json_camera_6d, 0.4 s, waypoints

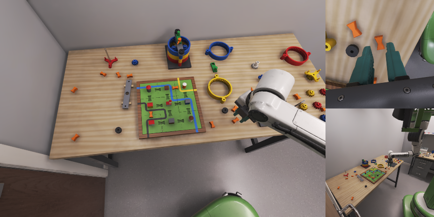R 307 30 634, 6 38 92, 55 76 -35, 24. Base. Head -30 65. Camera 646, 0 -42 -91
{"arm": {"position": [0.307, 0.030, 0.634], "rotation": [0.832, -0.528, 0.168, 0.551, 0.758, -0.350], "gripper": 0.024}, "base": [0.000, 0.000, 0.000], "head": [-0.524, 1.135]}

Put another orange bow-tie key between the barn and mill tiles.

{"arm": {"position": [0.307, 0.046, 0.670], "rotation": [0.833, -0.528, 0.168, 0.551, 0.758, -0.350], "gripper": 0.024}, "base": [0.000, 0.000, 0.000], "head": [-0.525, 1.133]}
